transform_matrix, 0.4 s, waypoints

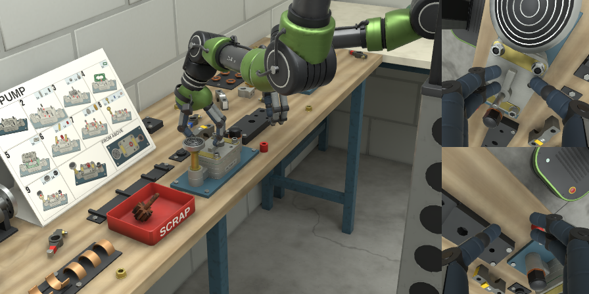R 386 -195 880, 0 0 -100, -74 67 0, 36, tips 0 -27 145, 12 26 147, -12 26 147. L 456 30 893, -23 -7 -97, 93 28 -24, 35, tips 0 27 146, 12 -25 146, -12 -25 147. Base. Camera -285 1150 1578, 47 -75 -47, -86 -52 -3
right matrix: -0.672 -0.740 0.003 0.386 -0.740 0.672 0.002 -0.195 -0.003 0.000 -1.000 0.880; gripper: 0.036; thumb: 0.000 -0.027 0.145; index: 0.012 0.026 0.147; middle: -0.012 0.026 0.147
left matrix: -0.289 0.930 -0.225 0.456 0.957 0.281 -0.069 0.030 -0.001 -0.235 -0.972 0.893; gripper: 0.035; thumb: 0.000 0.027 0.146; index: 0.012 -0.025 0.146; middle: -0.012 -0.025 0.147
base: 0.000 0.000 0.000

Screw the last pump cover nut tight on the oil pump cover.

right matrix: -0.672 -0.740 0.002 0.386 -0.740 0.672 0.002 -0.195 -0.003 0.000 -1.000 0.879; index: 0.012 0.026 0.146
left matrix: -0.592 0.803 -0.072 0.468 0.806 0.591 -0.034 0.047 0.015 -0.078 -0.997 0.895; gripper: 0.021; thumb: 0.000 0.017 0.144; index: 0.012 -0.017 0.145; middle: -0.012 -0.016 0.146
